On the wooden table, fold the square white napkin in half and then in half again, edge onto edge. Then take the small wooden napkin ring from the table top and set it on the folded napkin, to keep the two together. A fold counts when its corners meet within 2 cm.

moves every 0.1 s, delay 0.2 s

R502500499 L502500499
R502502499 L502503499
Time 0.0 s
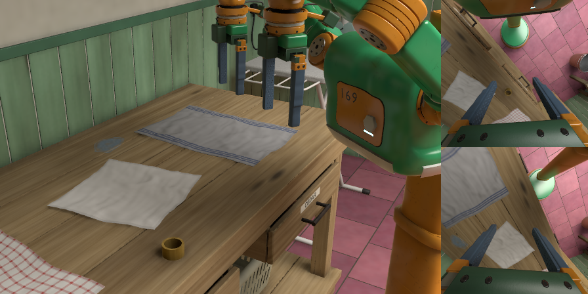C524 R503593537499600501541501409080e541546569 L525583465501600500542499409080e555533424

R501509500e500509500 L501509500e499509501
R501517500e500518500 L501517500e499518501
R501524500e499524501 L501524499e499523500
R501525499e499524501 L501525499e499522499
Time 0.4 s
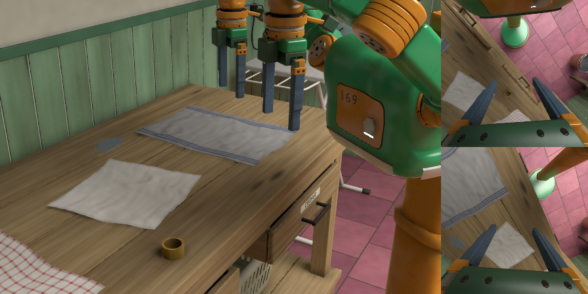C524 R504597537500600500541501409080e541550569 L525587465501600500542499409080e555536424

R502522499e500522500 L502522499e500521500
R502520499e500521500 L502520499e500521501
R502518500e500520500 L502519499e500521501
R501513500e500517498 L502514500e501519503
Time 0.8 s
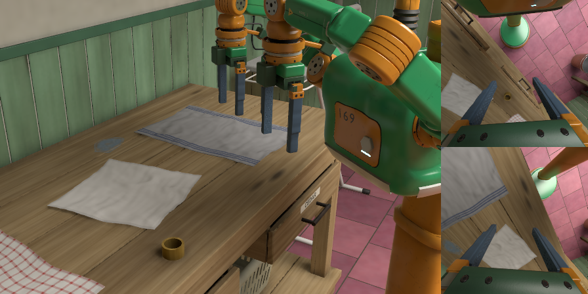C524 R504607536500600501541501409080e541560569 L525597465501600500542499409080e555545424

hold
hold
R502500499
hold
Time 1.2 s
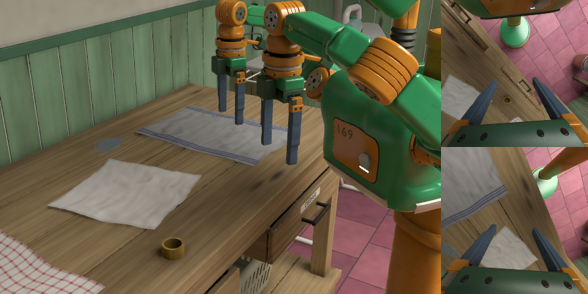C524 R503610537500600501541501409080e541564568 L525600465501600500542499409080e555550424

hold
hold
R500501499498502500500
R496504497495505500500
R491507495491508500500e495514504
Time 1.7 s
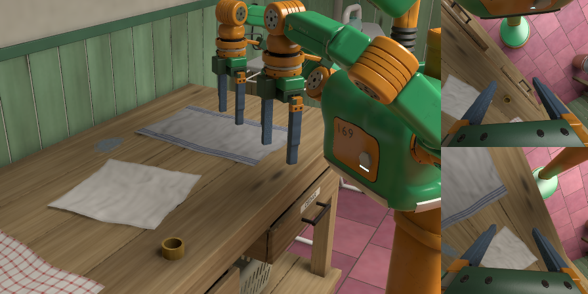C524 R503610536500600500541500409080e541564569 L525600465501600500542499409080e555550424

R486511492488512499500e491521505
R480515488485515498500e488527505
R476520483483517496500e483531502
R473524477482519494500e480534499
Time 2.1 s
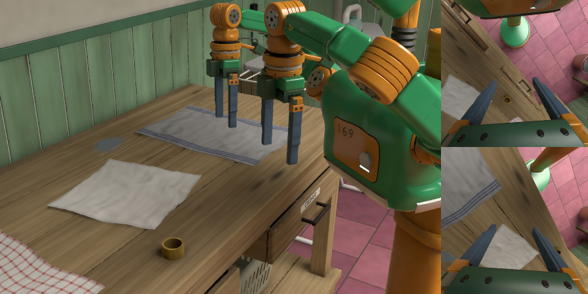C524 R500614535500599488531489405080e539569570 L525600465501600500542499409080e555550424

R470528471483519492500
R468531463486517490500e469534485 Le499501501
R468534456490516489500e465528477
R469532450496513491500e463520469
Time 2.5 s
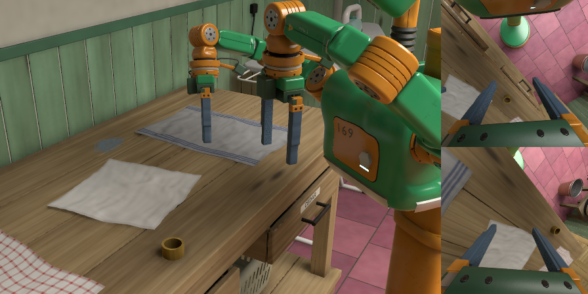C524 R487626524505592461500461408080e526587567 L525600465501600500542499409080e555550424

R471531448502511493500e463512462
R472526449508510496500e465503456
R470520454513509501500e468492451
R467511462516508507500e474485450
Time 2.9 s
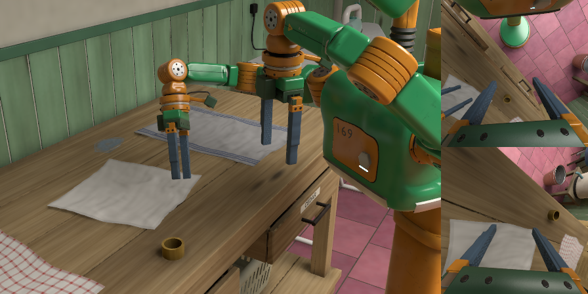C524 R474640503510590457478460411080e511593551 L525600465501600500542499409080e555550424

R462502472519508514500e481480452
R459493483520508518500e488477453
R457486493520508521500e493476456
R457482502519507521500e499479460
